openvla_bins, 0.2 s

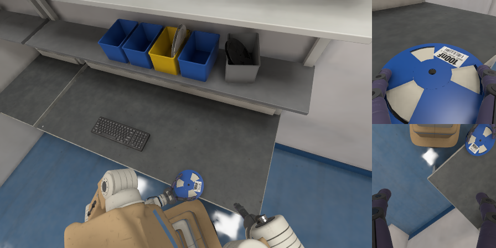R 184 310 510, 12 46 88, -38 -80 47, 126, tips 0 -74 146, 0 74 147. L 6 364 1038, 84 -32 45, 51 73 -45, 126, tips 0 75 145, 0 -74 146. Camera 1105, -12 -46 -88

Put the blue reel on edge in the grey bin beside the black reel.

128 128 128 128 128 128 255 128 128 128 128 128 128 123 128 118 129 128 129 255 128 126 128 128 131 128
